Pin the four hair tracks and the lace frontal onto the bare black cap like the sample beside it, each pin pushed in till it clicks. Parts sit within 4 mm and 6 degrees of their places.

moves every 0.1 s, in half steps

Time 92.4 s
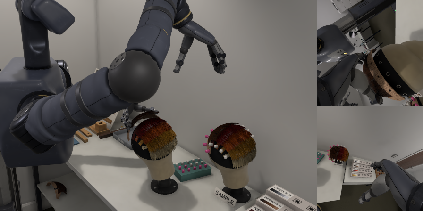C521 R528559472500600500598500521096t515488623i521606624m504606625r487607622l472604602e490544394 L487637558567523429574476563096t516523617i522380616m505384619r488388618l472391599e398633609

L506514494497500497500e506530479
L508512494499500497500e506524483
L506508496e505512493
hold
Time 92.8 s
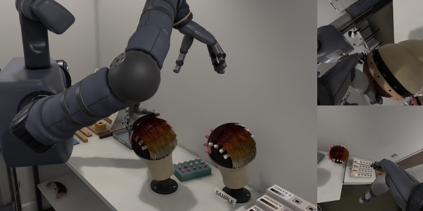C521 R528559472500600500598500521096t515488623i521606624m504606625r487607622l472604602e490544394 L488639557568521429574476563096t516523617i522380616m505384619r488388618l472391599e399638606

L504500499
L504500499
L505500498
L503502497
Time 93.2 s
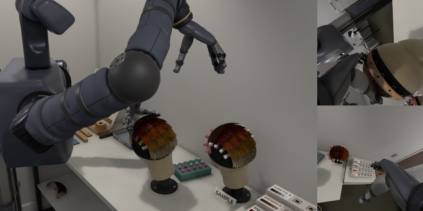C521 R528559472500600500598500521096t515488623i521606624m504606625r487607622l472604602e490544394 L489639557567521429574476563096t516523617i522379616m505384619r488388618l472391599e400638606

hold
L503504499
L503504497
L503504497
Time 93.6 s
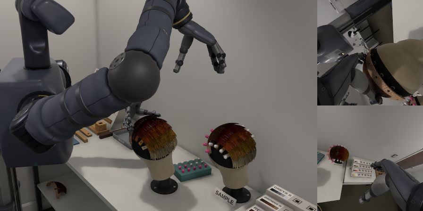C521 R528559472500600500598500521096t515488623i521606624m504606625r487607622l472604602e490544394 L489640557568521429574476563096t515523617i522379616m505384619r488388618l472391599e400639606

hold
hold
hold
hold
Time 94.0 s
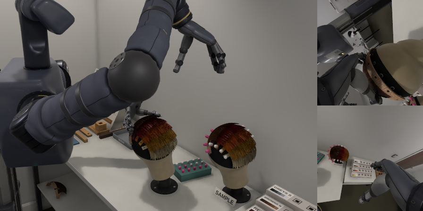C521 R527559472500600500598500521096t515488623i521606624m504606625r487607622l472604602e490544394 L489640557568521429574476563096t515523617i521379616m505384619r488388618l472391599e400639606

Lt500496501i499515506m500502500
hold
hold
hold
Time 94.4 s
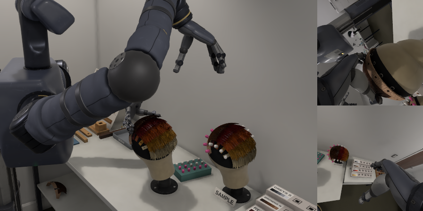C521 R527559472500600500598500521096t515488623i521606624m504606625r487607622l472604602e490544394 L489640557568521429574476563096t515522617i521379615m505384619r488388618l472391599e400639606

hold
hold
hold
hold
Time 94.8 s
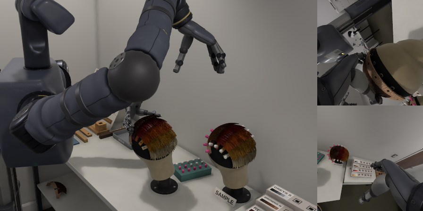C521 R527559472500600500598500521096t515488623i521606624m504606625r487607622l472604602e490544394 L489640557568521429574476563096t515522617i521379615m505384619r488388618l472391599e400639606

hold
hold
hold
hold
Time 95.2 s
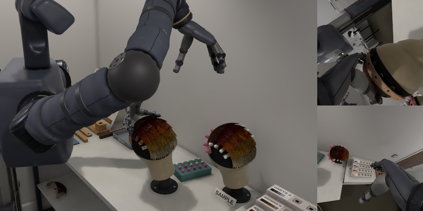C521 R527559472500600500598500521096t515488623i521606624m504606625r487607622l472604602e490544394 L489640557568521429574476563096t515522617i521379615m505384619r488388618l472391599e400639606

hold
hold
Lt501496501i500516507m499502501
hold
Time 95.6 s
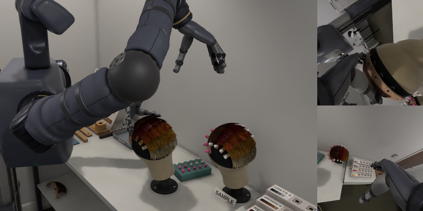C521 R527559472500600500598500521096t515488623i521606624m504606625r487607622l472604602e490544394 L489640557568521429574476563096t515522617i521379615m505384619r488388618l472391599e400639606

hold
hold
L495492502t498497501m501502501
L489486507
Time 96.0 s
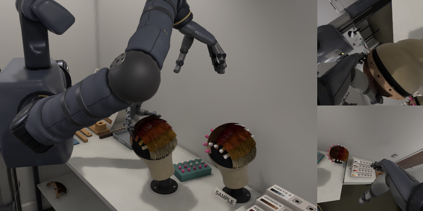C521 R528559472500600500598500521096t515488623i521606624m504606625r487607622l472604602e490544394 L489640557567521429574476563096t517522617i523379616m504385619r488388618l472391599e400639606

L487482508500498500500
L487480508499498502500e489502496
L485480512498492506500e485510488
L481484519498486512500t498496501i497515506m501502501e474502495
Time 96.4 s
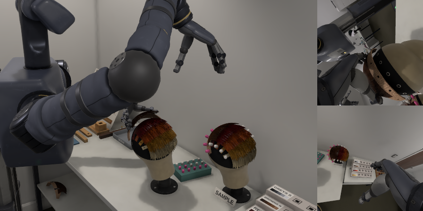C521 R528559472500600500598500521096t515488623i521606624m504606625r487607622l472604602e490544394 L486636559569522431572478566096t516523617i523380616m504385620r488388618l472391599e397639605

L477486530498480518500
L476490538498474523500
L477498545498472525500
L481504548498472525500
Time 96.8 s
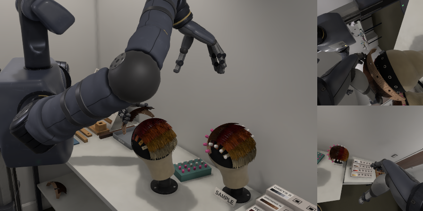C521 R528559472500600500598500521096t515488623i521606624m504606625r487607622l472604602e490544394 L482634567576533444562489578096t516523617i522380616m504385620r488388618l472391599e388636606

L486510552498472525500
L490516552498472525500m501503501
L494522553498472525500e473486499
L496524554498472525500e476484502
